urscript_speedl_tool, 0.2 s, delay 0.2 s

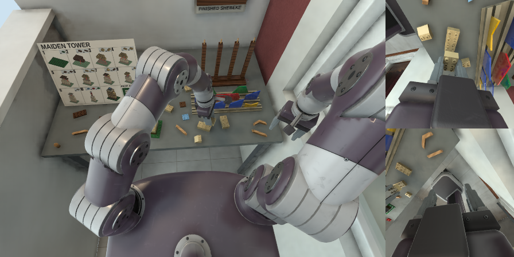R 320 568 294, 0 100 1, 85 0 -53, 71. L 76 699 420, 21 98 -7, 34 -1 94, 30. Base. Camera 787, 0 88 47, 100 0 0

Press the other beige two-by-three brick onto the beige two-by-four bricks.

speedl(in_tool([0.000, 0.000, 0.000, 0.00, 0.00, 0.00]), a=5) # right
rq_move(64) # right
speedl(in_tool([0.240, -0.059, -0.083, -0.04, -0.01, -0.29]), a=5) # left
rq_move(254) # left
set_base([0.000, 0.000, 0.00])
